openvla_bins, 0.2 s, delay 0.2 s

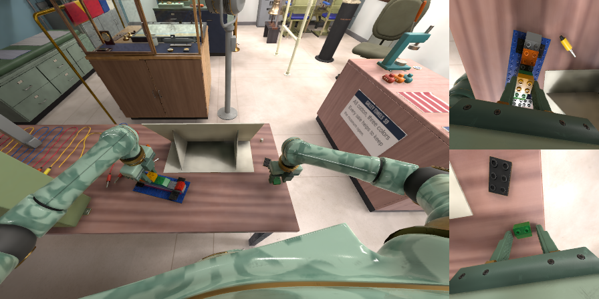R 230 132 651, -1 62 79, 100 -6 5, 49. L -288 102 581, 1 61 79, 24 -77 59, 30. Base. Camera 613, 0 -62 -79

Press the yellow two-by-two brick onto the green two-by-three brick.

127 127 128 128 128 128 21 128 128 128 128 128 128 47 128 128 128
